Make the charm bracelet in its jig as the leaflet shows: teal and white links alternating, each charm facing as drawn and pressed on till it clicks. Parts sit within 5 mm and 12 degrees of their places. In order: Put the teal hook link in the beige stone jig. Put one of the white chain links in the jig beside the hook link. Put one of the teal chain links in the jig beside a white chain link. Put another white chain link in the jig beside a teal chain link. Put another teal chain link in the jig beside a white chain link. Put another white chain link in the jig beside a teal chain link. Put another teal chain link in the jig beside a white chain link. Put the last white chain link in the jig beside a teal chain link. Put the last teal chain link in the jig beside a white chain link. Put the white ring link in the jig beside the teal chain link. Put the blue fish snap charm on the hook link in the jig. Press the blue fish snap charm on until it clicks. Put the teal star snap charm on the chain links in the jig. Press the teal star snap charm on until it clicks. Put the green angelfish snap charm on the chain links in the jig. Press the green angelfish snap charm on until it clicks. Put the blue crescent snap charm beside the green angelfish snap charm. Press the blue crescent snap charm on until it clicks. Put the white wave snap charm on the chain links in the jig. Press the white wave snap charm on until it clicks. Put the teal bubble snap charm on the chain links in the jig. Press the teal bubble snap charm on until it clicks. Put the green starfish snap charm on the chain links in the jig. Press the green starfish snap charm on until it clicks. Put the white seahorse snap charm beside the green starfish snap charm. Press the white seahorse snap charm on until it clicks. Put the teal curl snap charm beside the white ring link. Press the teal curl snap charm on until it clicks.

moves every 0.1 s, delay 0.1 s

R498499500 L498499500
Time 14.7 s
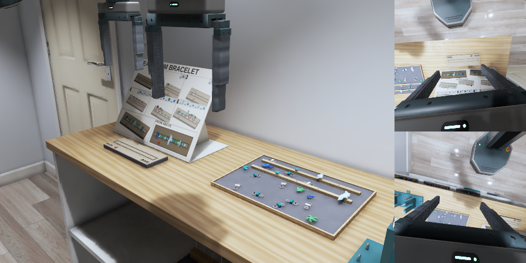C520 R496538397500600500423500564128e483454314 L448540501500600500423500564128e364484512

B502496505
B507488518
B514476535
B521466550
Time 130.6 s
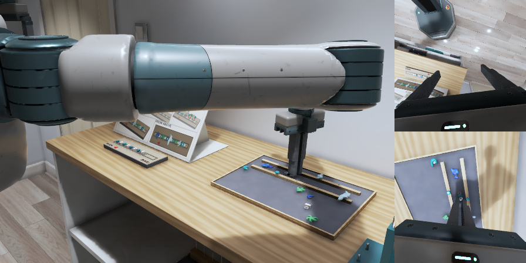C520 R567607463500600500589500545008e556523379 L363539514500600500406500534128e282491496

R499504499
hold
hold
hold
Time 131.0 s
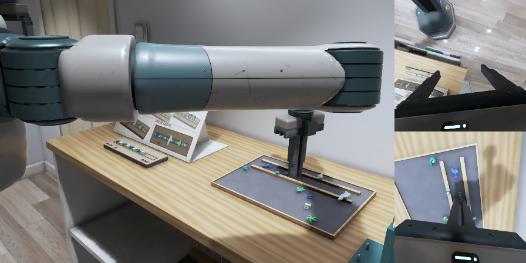C520 R567609463500600500589500545008e556524379 L363539514500600500406500534128e282491496

R499499499500500500492
hold
hold
hold
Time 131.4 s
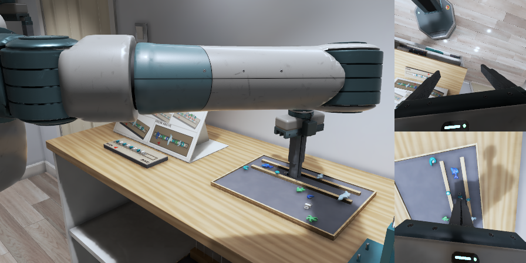C520 R567609463500600500589500546002e556524379 L363539514500600500406500534128e282491496

R499491500e499493504 Le501497502
R497482499
R486475499
R471475497
R454479501
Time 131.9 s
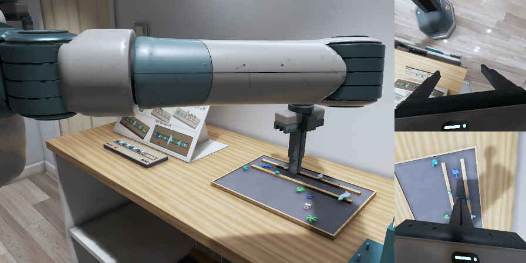C520 R566605463500600500589500545002e556521379 L363539514500600500406500534128e282491496

R441485507
R434491511499501500500
R431495515e497497528
R431497516e495497533
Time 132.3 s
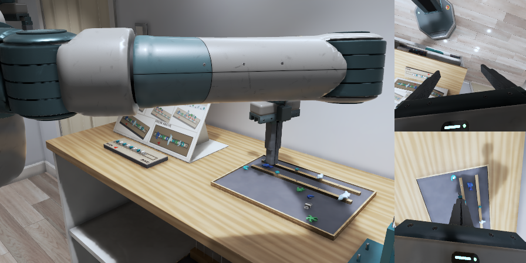C520 R548599465501600500589499545002e556520380 L363539514500600500406500534128e282491496

R431497517e493498537
R431497517e491499540
R431498517500501501500e489500543
R432499518e486500547
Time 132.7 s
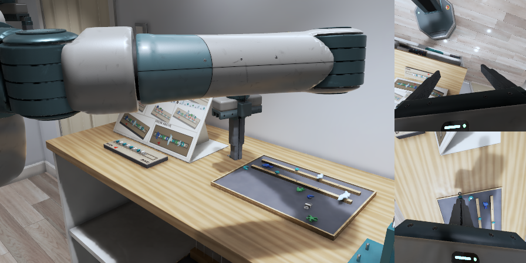C520 R525599471501600500589499545002e554519392 L363540514500600500406500534128e282491496

R432499519e483501550
R433500520e480501552
R433500520
R433500521
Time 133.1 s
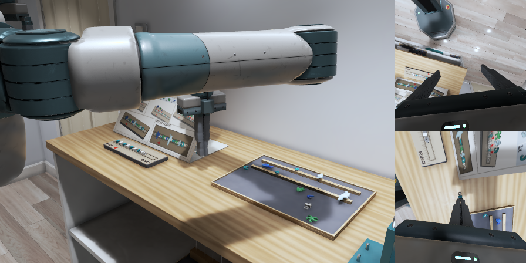C520 R501599478500600500590500544002e549519409 L363539514500600500406500534128e282491496

R433501522
R434502523
R438505523501501501500e463503552
R449508522e466505543
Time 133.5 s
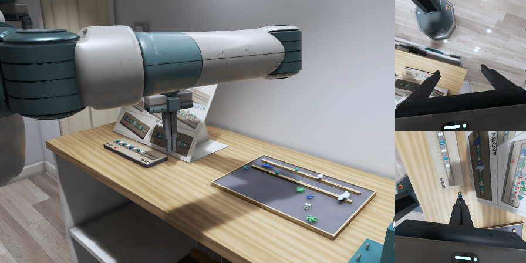C520 R478599486500600499590500544002e539520428 L363540514500600500406500534128e282490496

R462510520
R479511515
R492510508
R499506503
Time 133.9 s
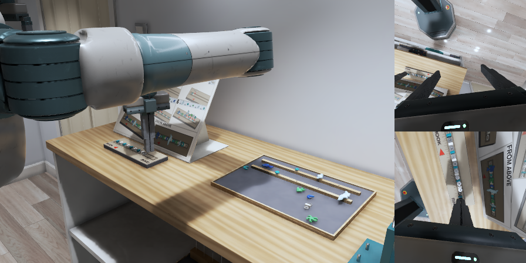C520 R463603494500600500590500543002e529522440 L363540514500600500406500534128e282491496

R501502500500501500500
hold
hold
hold
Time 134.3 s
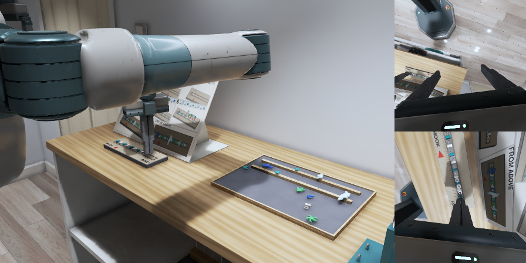C520 R463604495500600500591500542002e528523441 L363539514500600500406500534128e282491496

hold
hold
R502500498
hold
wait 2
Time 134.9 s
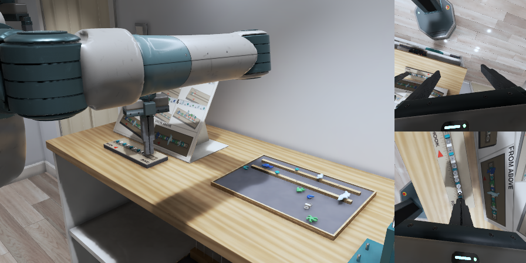C520 R463605494500600500591500542002e528523441 L363540514500600500406500534128e282491496

hold
R501499500500497500500
R501499500500494500500
R501500500500493500500
R501503500
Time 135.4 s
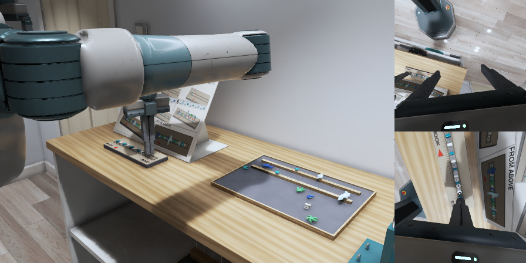C520 R464605495500600500589500545002e528523441 L363540514500600500406500534128e282491496

R501505499
R501505499
R501504498
R501504498
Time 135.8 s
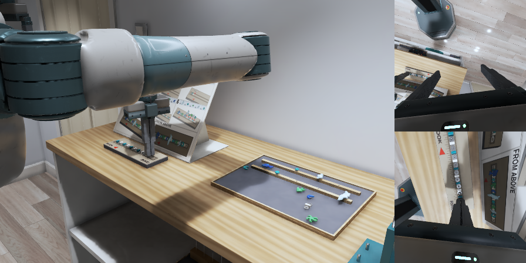C520 R464606495500600499588500548002e528524441 L363540514500600500406500534128e282491496

hold
R500501499
hold
hold
R500500499500500500510
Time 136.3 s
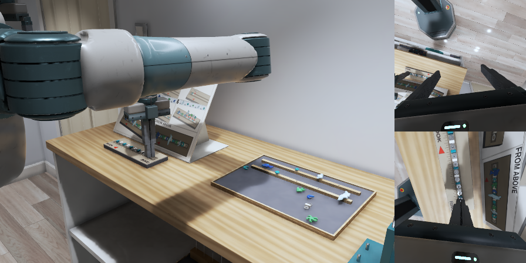C520 R464607495500600500588500548002e528525441 L363539514500600500406500534128e282491496

R500500499500499500508
hold
hold
hold
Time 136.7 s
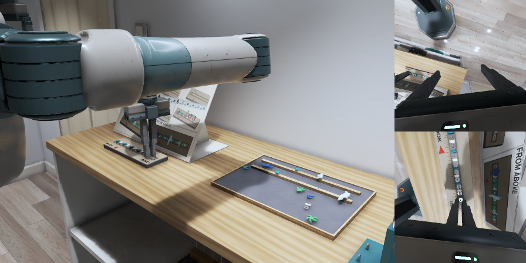C520 R464608495500600500587500549010e528525441 L363540514500600500406500534128e282491496

hold
R500491499
R502483498
R511477492501495500500
R522476484501488500500
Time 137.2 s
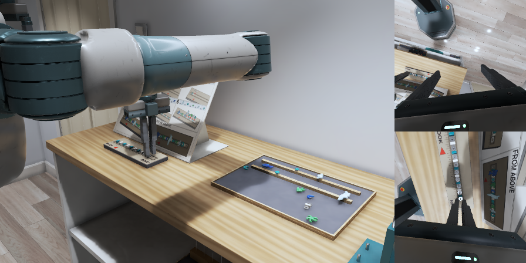C520 R464604495500600500587500549010e528524441 L363540514500600500406500534128e282491496

R537481474500480500500
R549487466500474500500
R556494461499471500500e537493445
R558497460500470500500
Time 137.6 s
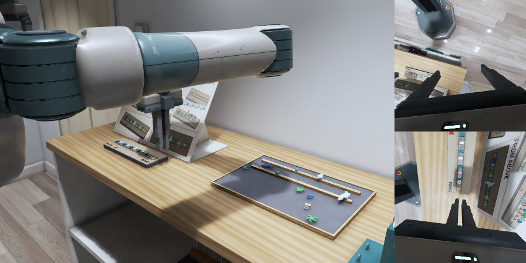C520 R477598486500600500572500569010e537520430 L363540514500600500406500534128e282491496

R558498460500470500500
R558499460500470500500
R558499459499471499500
R558500459499471499500
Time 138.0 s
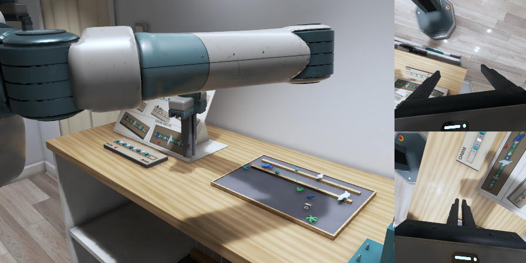C520 R497598472499600501543499590010e549519408 L363539514500600500406500534128e282491496

R558500459499470499500e516498437
R557501460499470500500e513499439
R557501460500470500500e508499441
R557501460500470500500
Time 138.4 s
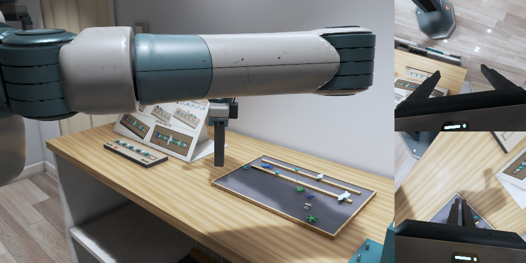C520 R518598458499600500509500600010e555519385 L363539514500600500406500534128e282491496

R558501460500470499500
R558501460500470499500
R558502460500470499500
R557503460500470499500
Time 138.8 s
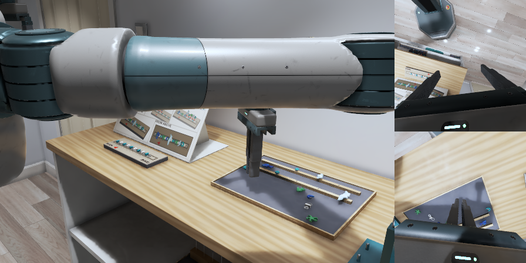C520 R538599444499600500474499596010e557519364 L363539514500600500406500534128e282491496

R556504461500470499500
R554505462499469499500
R547508468499469499500
R537510474500471499500
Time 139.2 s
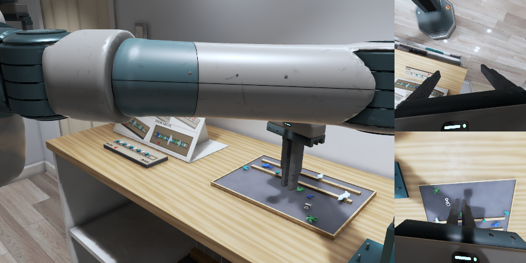C520 R557601431499600500441499581010e555521348 L363539514500600500406500534128e282491496

R523511484500476499500
R511510491500482499500
hold
hold
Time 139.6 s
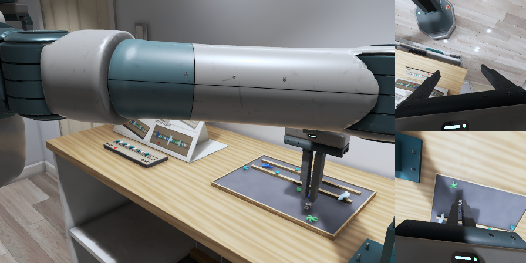C520 R565605425499600500421499562010e554521342 L363539514500600500406500534128e282491496

hold
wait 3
R498499500
hold
R498499500
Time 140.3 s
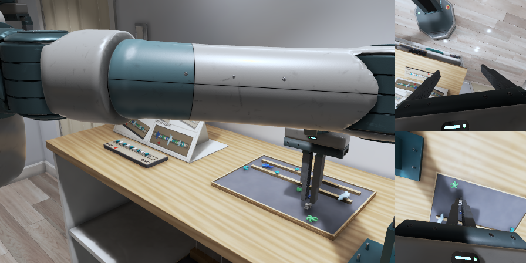C520 R565605425500600500420500560010e554521343 L363539514500600500406500534128e282491496

hold
hold
R499499500500499500509
R499501499
R499502499
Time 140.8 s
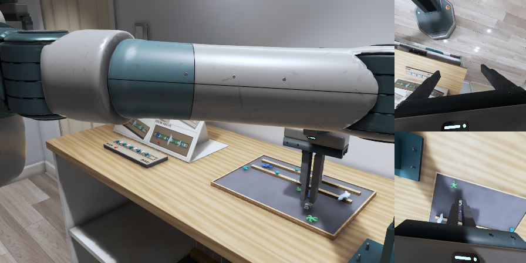C520 R565605426500600500420500560018e554521343 L363539514500600500406500534128e282491496

R499504499
R499505499
R499506499
R499505500
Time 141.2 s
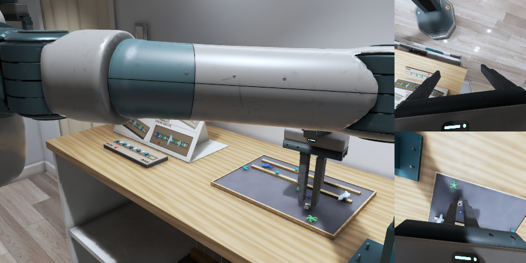C520 R565607425500600500420500560019e554521343 L363539514500600500406500534128e282491496

R499504500
R499503500
R499501499
hold
